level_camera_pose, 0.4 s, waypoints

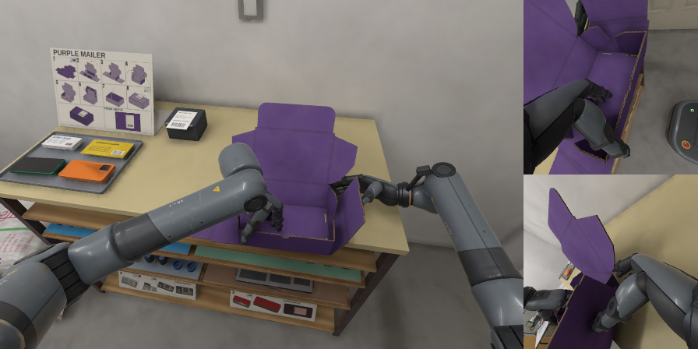R 214 520 450, -93 18 -31, -25 28 93, 96, tips 18 -11 122, 29 107 123, 6 107 125, -18 107 121. L -1 554 362, -22 93 -30, -69 -37 -62, 96, tips 17 9 122, 29 -105 124, 6 -106 125, -18 -107 121. Base. Camera 1445, 0 70 71, 100 0 0
R553630363407518469475528593096t500500500i500500500m500500500r500500500 L500638340478593470431463438096t500500500i500500500m500500500r500500500 B500500500

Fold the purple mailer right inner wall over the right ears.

R541629360407510465472540587096t501501501i499500500 L499641340477591467431460439096t499499500i500499500m500481495r500501500
